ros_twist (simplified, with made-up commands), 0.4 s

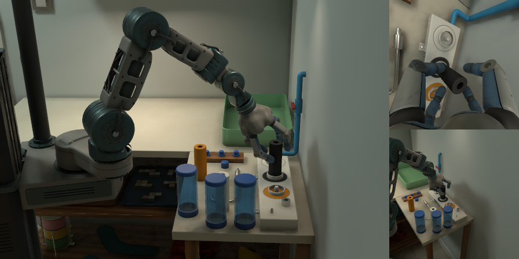R 628 -63 131, 54 1 -84, 60 -70 38, 63, tips 0 -41 157, 41 0 157, 0 41 157, -41 0 157. Base. Camera 150 -1413 812, 16 90 -40, 98 -19 -3

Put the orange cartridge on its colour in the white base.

twist: {linear: {x: -0.114, y: 0.050, z: 0.104}, angular: {x: 0.00, y: -0.03, z: -0.12}}
gripper: {position: 0.064}
thumb: {thumb_x: 0.000, thumb_y: 0.000, thumb_z: 0.000}
index: {index_x: 0.000, index_y: 0.000, index_z: 0.000}
middle: {middle_x: 0.000, middle_y: 0.000, middle_z: 0.000}
ring: {ring_x: 0.000, ring_y: 0.000, ring_z: 0.000}
cmd_vel: {linear: {x: 0.000, y: 0.000}, angular: {z: 0.000}}
